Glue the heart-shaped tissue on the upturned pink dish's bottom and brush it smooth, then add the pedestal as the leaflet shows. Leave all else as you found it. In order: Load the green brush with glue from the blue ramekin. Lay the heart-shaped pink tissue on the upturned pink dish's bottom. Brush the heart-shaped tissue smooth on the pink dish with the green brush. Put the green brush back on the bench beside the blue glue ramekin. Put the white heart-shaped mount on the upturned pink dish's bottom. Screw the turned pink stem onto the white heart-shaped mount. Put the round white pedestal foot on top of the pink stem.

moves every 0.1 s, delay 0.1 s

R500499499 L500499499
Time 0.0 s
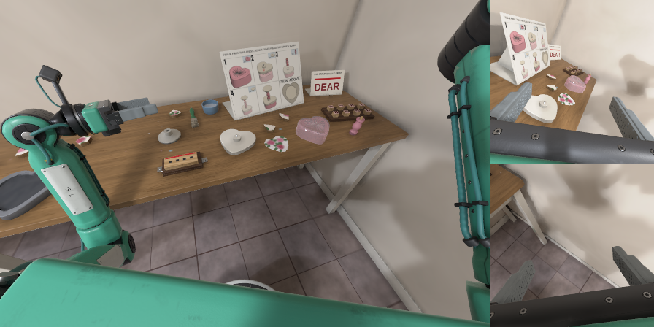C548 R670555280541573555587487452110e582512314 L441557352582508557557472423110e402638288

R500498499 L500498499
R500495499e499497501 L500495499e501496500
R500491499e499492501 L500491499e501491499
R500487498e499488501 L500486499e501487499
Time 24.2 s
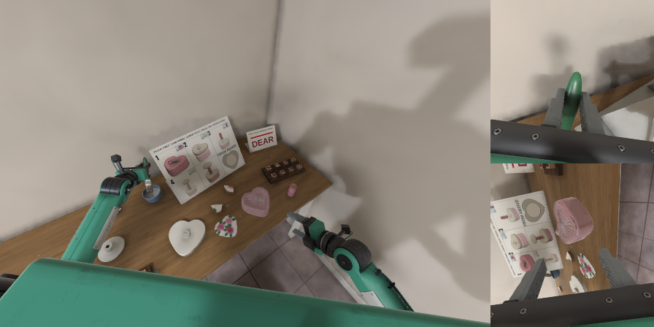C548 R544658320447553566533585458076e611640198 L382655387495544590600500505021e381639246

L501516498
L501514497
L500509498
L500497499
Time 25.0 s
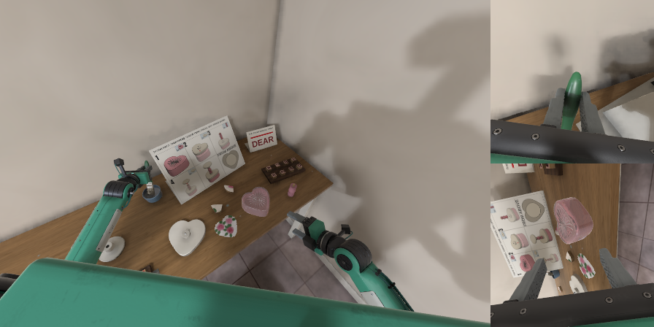C548 R544658320447553566533585458076e611640198 L382658387495544590600500505021e382639246

L516485479500506501500
L523490467499508501500
L529494459499510501500
L531495456499511501500
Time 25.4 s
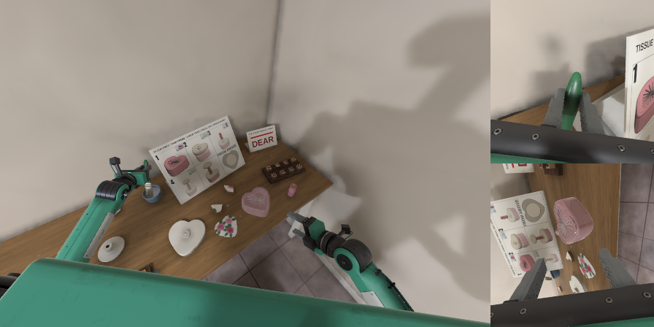C548 R544658320447553566533585458076e611640198 L388651379502545589600501498021e377636238

L532496455499512501500e482478465
L533497456498512501500e481475467
L534497457498512501500e484475470
L538496460499512501500e486477476
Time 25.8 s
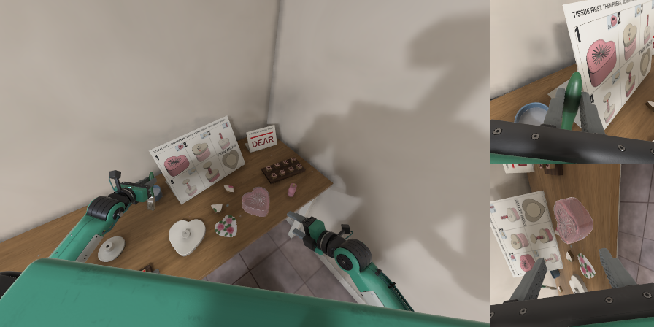C548 R544658320447553566533585458076e611640199 L402650360516547587598502481021e370627223

L542496464499513501500e487480484
L547497472498514501500
L552498480498514500500
L554499491498514501500
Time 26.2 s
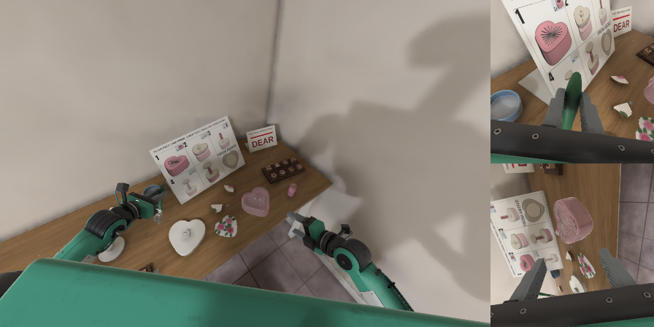C548 R544658320447553566533585458076e611640199 L420648345531549581593503462021e366620216

L554500499498514501500e499510533
L554500506499513501500e502514540
L553500511499512501500e508518545
L552500513498512501500e514520547
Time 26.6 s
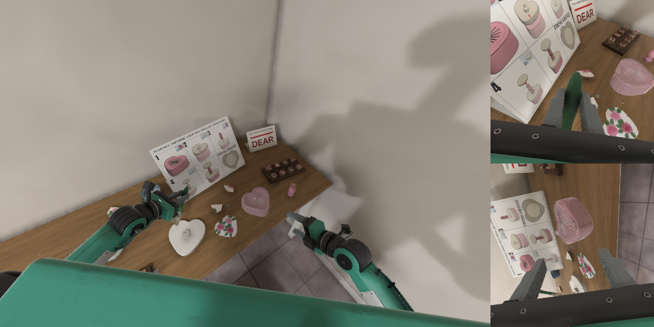C548 R544658320447553566533585458076e611640199 L444648343546552572583503445021e367625227

L553500513498512501500e518519547
L553500512499511501500e521518546
L553500512499511501500e524517546
L552500513498512501500e527516546
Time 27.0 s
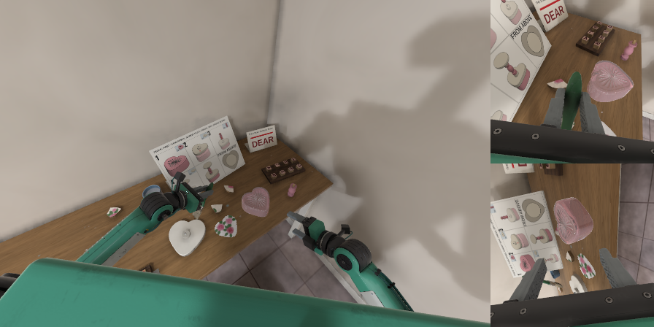C548 R544658320447553566533585458076e610640199 L467649349557554562573503431021e375634247

L552499513498512501500e530513545
L553499512499512501500e532510544
L553499512499511501500
L551500512499511501500
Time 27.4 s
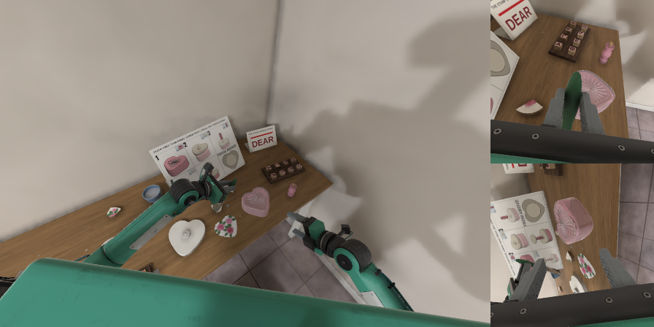C548 R544658320447553566533585458076e610640198 L490649355566556550559502420021e388640266

L550500512499511501500
L548500511498511501500
L545499510498510500500
L534499508499508500500
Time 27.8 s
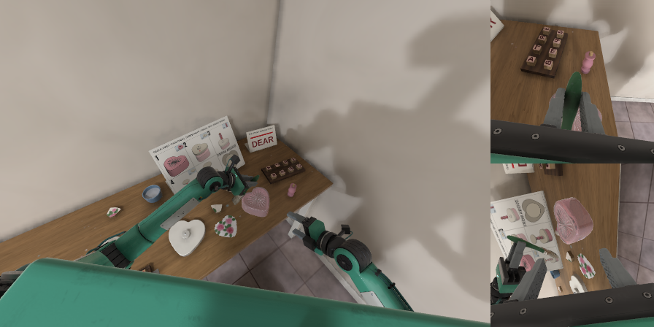C548 R544658320447553566533585458076e610640198 L512650360573558537545501411021e403641283

L523499505500505501500
L511499502
L502499500500501500500
hold
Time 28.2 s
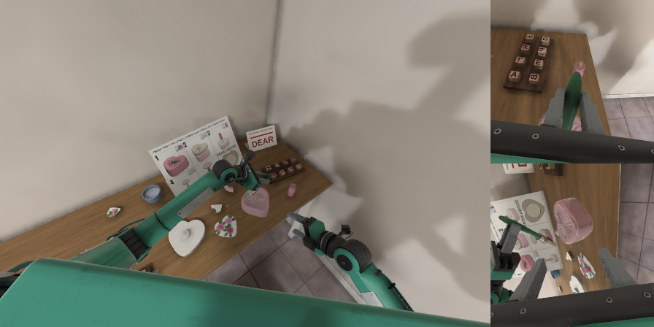C548 R544658320447553566533585458076e610640198 L524650363575559530537500407021e412640291

hold
hold
L500499499
hold
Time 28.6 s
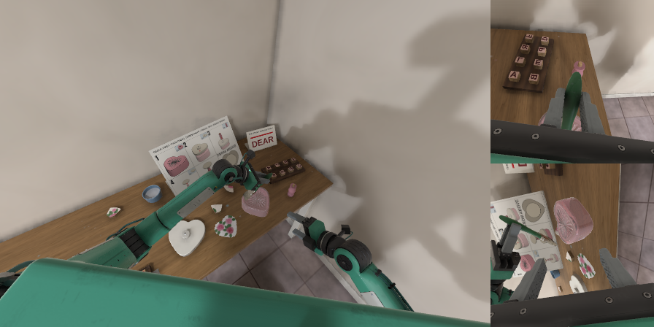C548 R544658320447553566533585458076e610640198 L523650363575559530537500407021e412640291

L499499499
hold
hold
hold
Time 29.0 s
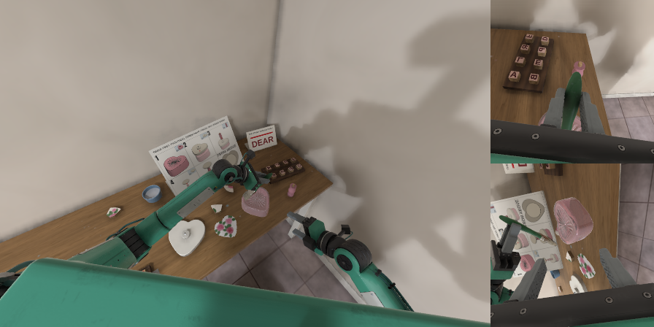C548 R544658320447553566533585458076e610640198 L523650363575559530537500407021e412640291

L499506500
L499513501
L499516502
L500516502
